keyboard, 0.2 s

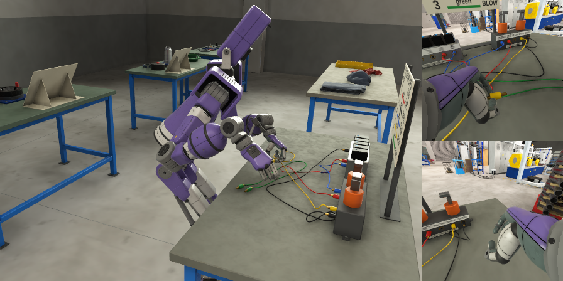R 225 561 1157, 46 87 20, 39 0 -92, 10, tips 18 29 106, 18 65 108, 6 43 74, -10 40 66. L 316 707 1605, -24 88 -41, -87 0 50, 3, tips 18 -33 106, 18 -58 108, 7 -44 64, -10 -42 57. Base. Camera 739, 1 35 94, 100 -3 0

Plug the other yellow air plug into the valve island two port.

L> d3 r20 w6 x3 middle 0 -1 0 ring 0 -1 0
